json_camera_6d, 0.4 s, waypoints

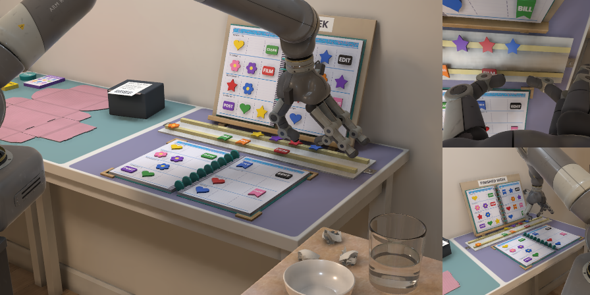R 192 -14 1503, 14 87 47, 81 17 -56, 39, tips 0 -33 158, 30 123 159, 0 30 160, -30 125 157. Base. Camera 589, -2 -93 -36
{"arm": {"position": [0.192, -0.014, 1.503], "rotation": [0.572, -0.456, 0.682, 0.808, 0.169, -0.564], "gripper": 0.039, "thumb": [0.000, -0.033, 0.158], "index": [0.030, 0.123, 0.159], "middle": [0.000, 0.030, 0.160], "ring": [-0.030, 0.125, 0.157]}, "base": [0.000, 0.000, 0.000]}

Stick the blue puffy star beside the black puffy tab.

{"arm": {"position": [0.222, -0.018, 1.560], "rotation": [0.567, -0.493, 0.660, 0.808, 0.176, -0.563], "gripper": 0.039, "thumb": [0.000, -0.032, 0.158], "index": [0.030, 0.125, 0.157], "middle": [0.000, 0.030, 0.160], "ring": [-0.030, 0.125, 0.157]}, "base": [0.000, 0.000, 0.000]}
